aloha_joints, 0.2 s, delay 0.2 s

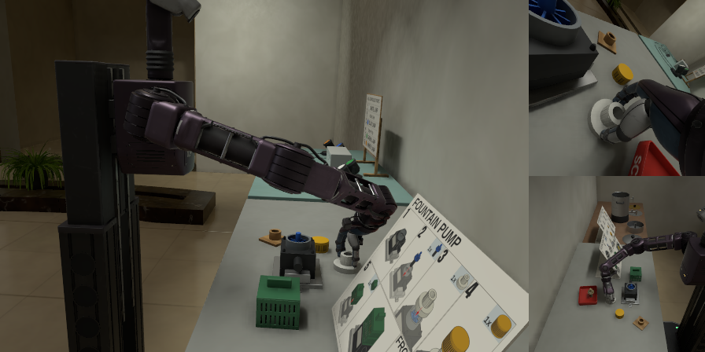R joints 74 18 -100 51 127 -64 -91, 532 -26 31, 0 0 -100, -34 94 0, 50, tips 13 8 105, 20 70 105, 6 70 105, -8 34 55, -18 33 50. Torso joints 683. Base. Camera 328 -1035 473, -2 97 -23, 100 2 3
[1.293, 0.311, -1.753, 0.895, 2.224, -1.109, -1.593, 0.62, 0.013, 0.008, 0.105, 0.020, 0.070, 0.105, 0.006, 0.070, 0.105, -0.008, 0.034, 0.055, -0.018, 0.033, 0.050, 0.683, 0.000, 0.000, 0.000]

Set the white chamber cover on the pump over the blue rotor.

[1.293, 0.311, -1.753, 0.895, 2.224, -1.109, -1.593, 0.45, 0.013, 0.014, 0.105, 0.020, 0.062, 0.105, 0.006, 0.062, 0.105, -0.008, 0.034, 0.055, -0.018, 0.032, 0.050, 0.683, 0.000, 0.000, 0.000]
